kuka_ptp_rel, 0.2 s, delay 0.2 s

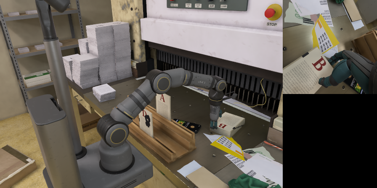R joints 3 48 -8 63 6 70 151, 602 -73 928, 56 19 -81, -77 -25 -59, 54, tips 13 6 104, 17 73 105, 4 72 105. Torso joints 548. Base. Camera -235 -703 1565, 48 77 -42, 83 -55 -6

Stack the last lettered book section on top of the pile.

PTP_REL {A1 -3.01, A2 -3.81, A3 -1.13, A4 3.41, A5 -4.06, A6 0.16, A7 -1.41}
GRIP(39.5)
SET_thumb({thumb_x -0.1, thumb_y 9.1, thumb_z 0.0})
SET_index({index_x 0.1, index_y -9.4, index_z 0.0})
SET_middle({middle_x 0.0, middle_y -7.8, middle_z 0.0})
